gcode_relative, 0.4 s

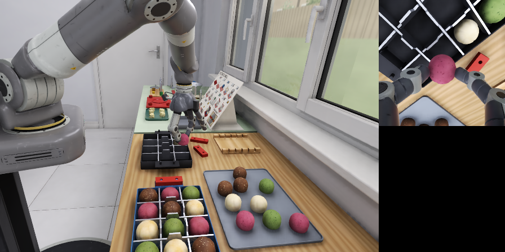R 514 81 103, 3 1 -100, 87 48 3, 37, tips 0 -31 176, 30 111 168, 0 29 178, -30 111 167. Base. Camera 182 -659 462, 40 84 -37, 91 -42 5

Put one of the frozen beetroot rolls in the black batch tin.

G91 G1 X-3.0 Y10.0 Z-15.0 A0.1 B-0.1 C-0.2 S22.8
